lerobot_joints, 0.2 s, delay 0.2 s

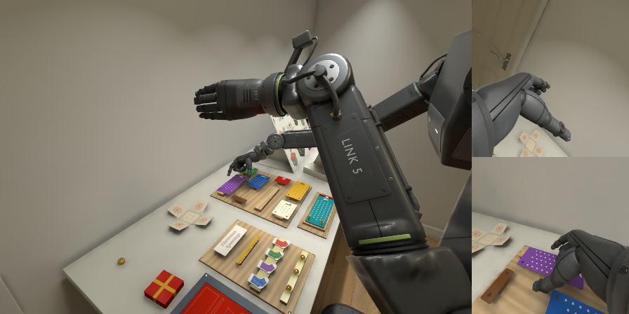R joints 39 14 -44 58 55 -34 26, 634 -26 860, -3 61 -79, 100 4 0, 49, tips 12 -3 104, 12 81 105, 5 37 62, -8 34 55, -18 33 50. L joints 5 48 7 144 22 -67 116, 492 261 1223, 75 -61 -27, -64 -77 -1, 81, tips 13 10 103, 18 -89 104, 3 -89 105, -11 -90 102, -24 -88 86. Torso joints 817. Base. Camera 233 619 1296, 49 -76 -42, -84 -55 2
{"right_j1.pos": 39.1, "right_j2.pos": 13.6, "right_j3.pos": -44.5, "right_j4.pos": 57.7, "right_j5.pos": 55.4, "right_j6.pos": -34.2, "right_j7.pos": 25.6, "right_grip.pos": 60, "right_thumb_x.pos": 12.2, "right_thumb_y.pos": -2.5, "right_thumb_z.pos": 104.1, "right_index_x.pos": 12.0, "right_index_y.pos": 81.0, "right_index_z.pos": 105.1, "right_middle_x.pos": 5.1, "right_middle_y.pos": 36.6, "right_middle_z.pos": 62.2, "right_ring_x.pos": -8.2, "right_ring_y.pos": 33.9, "right_ring_z.pos": 55.1, "right_little_x.pos": -17.7, "right_little_y.pos": 33.2, "right_little_z.pos": 49.6, "left_j1.pos": 4.9, "left_j2.pos": 47.9, "left_j3.pos": 7.3, "left_j4.pos": 144.2, "left_j5.pos": 22.3, "left_j6.pos": -66.6, "left_j7.pos": 115.7, "left_grip.pos": 100, "left_thumb_x.pos": 12.6, "left_thumb_y.pos": 10.3, "left_thumb_z.pos": 103.3, "left_index_x.pos": 17.7, "left_index_y.pos": -89.0, "left_index_z.pos": 104.3, "left_middle_x.pos": 3.3, "left_middle_y.pos": -89.5, "left_middle_z.pos": 105.3, "left_ring_x.pos": -10.6, "left_ring_y.pos": -90.1, "left_ring_z.pos": 102.1, "left_little_x.pos": -23.7, "left_little_y.pos": -87.9, "left_little_z.pos": 85.8, "t1.pos": 817.2, "forward.pos": 0.0, "left.pos": 0.0, "turn_left.pos": 0.0}

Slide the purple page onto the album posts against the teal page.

{"right_j1.pos": 43.3, "right_j2.pos": 8.7, "right_j3.pos": -44.1, "right_j4.pos": 44.3, "right_j5.pos": 63.1, "right_j6.pos": -30.5, "right_j7.pos": 14.6, "right_grip.pos": 60, "right_thumb_x.pos": 12.2, "right_thumb_y.pos": -2.6, "right_thumb_z.pos": 104.1, "right_index_x.pos": 12.1, "right_index_y.pos": 81.3, "right_index_z.pos": 105.0, "right_middle_x.pos": 5.2, "right_middle_y.pos": 36.6, "right_middle_z.pos": 62.3, "right_ring_x.pos": -8.2, "right_ring_y.pos": 34.0, "right_ring_z.pos": 54.5, "right_little_x.pos": -18.0, "right_little_y.pos": 33.2, "right_little_z.pos": 49.1, "left_j1.pos": 4.8, "left_j2.pos": 47.9, "left_j3.pos": 7.5, "left_j4.pos": 144.2, "left_j5.pos": 22.4, "left_j6.pos": -66.5, "left_j7.pos": 115.7, "left_grip.pos": 100, "left_thumb_x.pos": 12.6, "left_thumb_y.pos": 10.3, "left_thumb_z.pos": 103.3, "left_index_x.pos": 17.7, "left_index_y.pos": -89.0, "left_index_z.pos": 104.3, "left_middle_x.pos": 3.3, "left_middle_y.pos": -89.5, "left_middle_z.pos": 105.3, "left_ring_x.pos": -10.6, "left_ring_y.pos": -90.1, "left_ring_z.pos": 102.1, "left_little_x.pos": -23.7, "left_little_y.pos": -87.8, "left_little_z.pos": 85.8, "t1.pos": 817.2, "forward.pos": -0.2, "left.pos": 0.0, "turn_left.pos": 0.0}
